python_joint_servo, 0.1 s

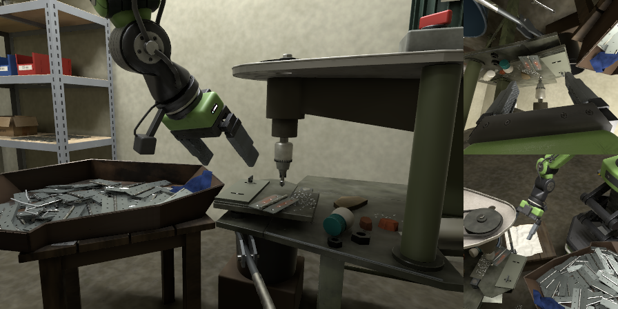R joints -6 76 -31 87 -40 -27 -22, 600 1 567, 66 24 -71, -45 89 -12, 94. Torso joints 14. Camera 403 -458 654, 40 90 -17, 91 -41 1
arm.servo_j([-0.113, 1.329, -0.538, 1.510, -0.701, -0.469, -0.389])
arm.gripper.move(0.094)
torso.move(0.014)

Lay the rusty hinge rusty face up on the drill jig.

finish()
